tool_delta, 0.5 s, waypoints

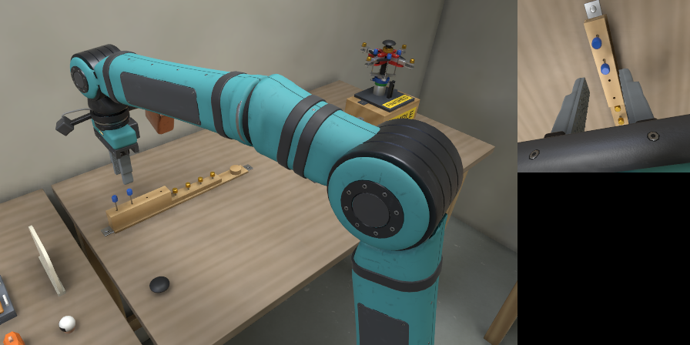R -277 515 702, 0 100 0, -62 0 78, 34. Camera 1499, 1 59 81, 100 -2 0

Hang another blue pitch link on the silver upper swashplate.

R494501542
